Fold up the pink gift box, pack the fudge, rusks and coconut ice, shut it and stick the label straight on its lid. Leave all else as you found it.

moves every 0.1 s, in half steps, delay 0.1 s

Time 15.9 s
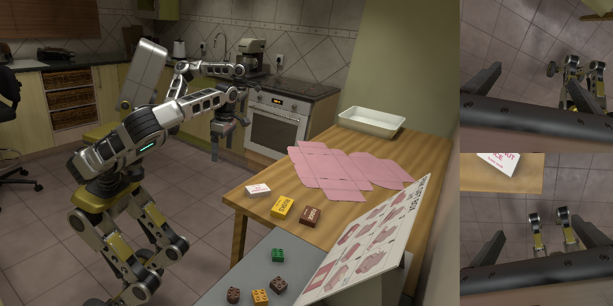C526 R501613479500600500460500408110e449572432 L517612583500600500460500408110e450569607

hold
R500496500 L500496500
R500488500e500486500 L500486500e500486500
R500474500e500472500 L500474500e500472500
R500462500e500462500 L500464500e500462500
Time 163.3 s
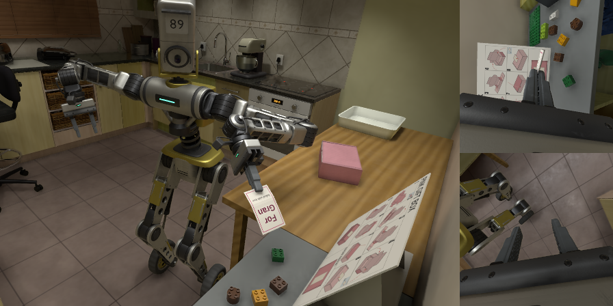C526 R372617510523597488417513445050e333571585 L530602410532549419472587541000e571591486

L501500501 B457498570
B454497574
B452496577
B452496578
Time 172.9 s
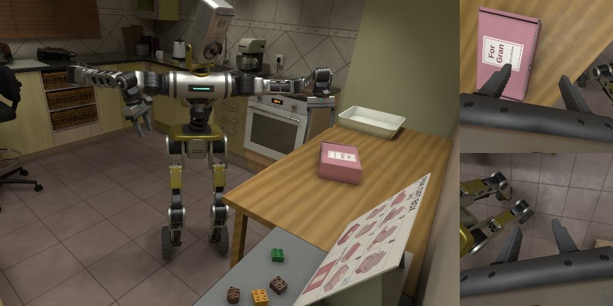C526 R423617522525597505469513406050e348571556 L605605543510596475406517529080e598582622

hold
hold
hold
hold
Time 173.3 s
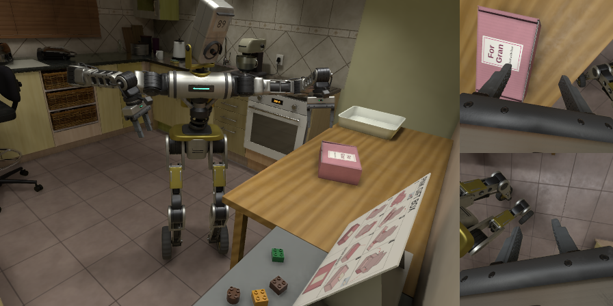C526 R423617522526597505469513406050e347571556 L605605543510596475406517529080e598582622

hold
hold
hold
hold
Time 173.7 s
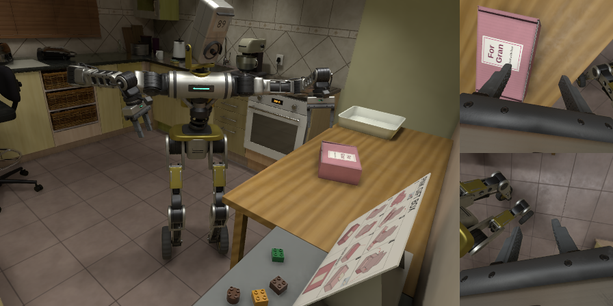C526 R423617522526597505469513406050e347571556 L605605543510596475406517529080e598582622

done
